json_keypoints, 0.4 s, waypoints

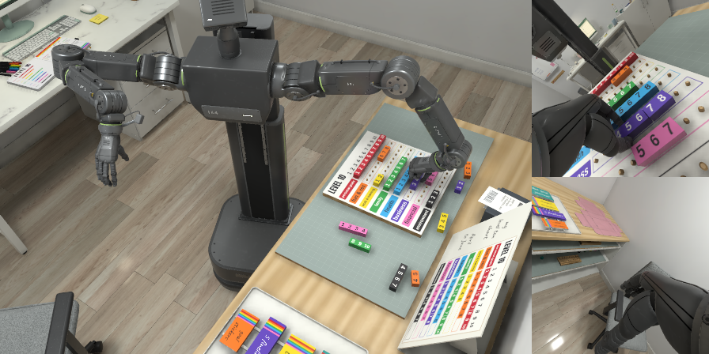R 420 -259 1083, 0 0 -100, 100 0 0, 81, tips 13 -10 103, 18 89 104, 3 90 105, -11 90 102, -24 88 86. L 129 611 866, 0 0 -100, 36 93 0, 7, tips 13 -25 104, 13 -54 105, 5 -36 59, -8 -30 54, -17 -33 47. Base. Camera 1250 436 2099, -64 -19 -75, -21 97 -8
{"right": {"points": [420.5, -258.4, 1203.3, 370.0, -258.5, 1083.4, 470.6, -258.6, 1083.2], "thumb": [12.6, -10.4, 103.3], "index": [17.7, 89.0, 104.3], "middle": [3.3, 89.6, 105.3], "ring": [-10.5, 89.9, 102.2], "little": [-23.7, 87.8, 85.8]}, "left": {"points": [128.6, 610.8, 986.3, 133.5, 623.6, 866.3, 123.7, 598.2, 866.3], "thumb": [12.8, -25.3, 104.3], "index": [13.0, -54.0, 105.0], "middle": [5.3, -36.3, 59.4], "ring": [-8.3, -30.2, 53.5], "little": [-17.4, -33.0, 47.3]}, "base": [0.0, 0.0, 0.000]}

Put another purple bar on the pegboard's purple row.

{"right": {"points": [420.4, -258.4, 1203.4, 369.9, -258.5, 1083.4, 470.5, -258.5, 1083.3], "thumb": [12.5, -10.3, 103.3]}, "left": {"points": [128.3, 609.9, 986.6, 133.9, 624.5, 866.6, 122.7, 595.5, 866.5], "thumb": [12.8, -22.5, 104.6], "index": [13.1, -56.8, 105.3], "middle": [5.2, -36.2, 59.2], "ring": [-8.5, -30.1, 53.3], "little": [-17.8, -33.0, 47.8]}}
